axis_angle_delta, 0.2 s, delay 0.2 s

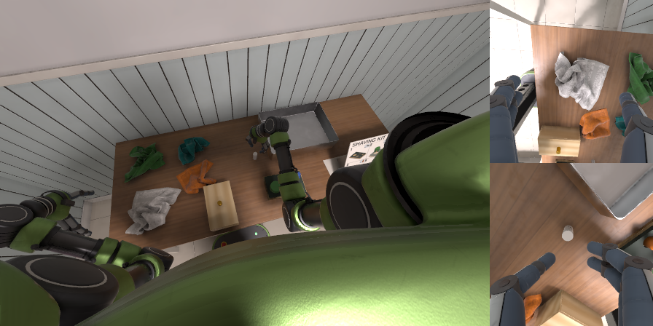R 516 -222 143, 0 0 -100, -71 -70 0, 42, tips 0 -30 145, 12 29 147, -12 29 147. L 369 485 290, 0 0 -100, 100 -8 0, 126, tips 0 75 145, 12 -74 147, -12 -74 147. Base. Camera 91 -20 935, 41 -13 -90, -31 -95 0

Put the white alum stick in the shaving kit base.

right position: 0.0 0.4 0.1; rotation: -0.85 -0.15 0.51 0.1; gripper: 4.2; thumb: 0.0 0.0 0.0; index: 0.0 0.0 0.0; middle: 0.0 0.0 0.0
left position: 0.0 0.5 -0.2; rotation: -0.98 -0.08 0.17 0.2
base: 0.0 0.0 0.0
